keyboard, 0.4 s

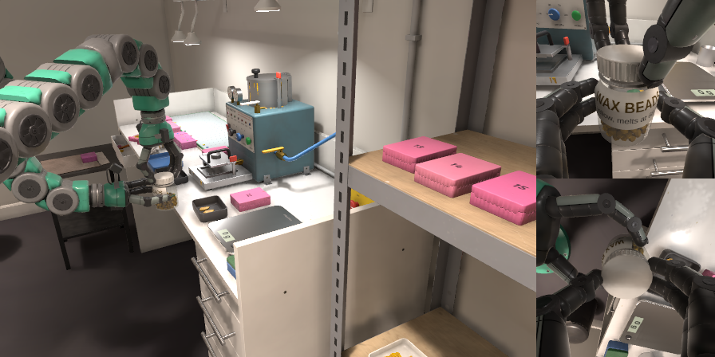R -296 409 1024, 0 100 0, 65 0 76, 44, tips 0 -31 145, 12 30 146, -12 31 146. L -301 458 1022, 92 15 36, 36 0 -93, 56, tips 0 37 145, 12 -35 146, -12 -36 146. Camera 542, -1 39 92, 100 4 0

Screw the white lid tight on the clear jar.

R> e44 x14 L> x14
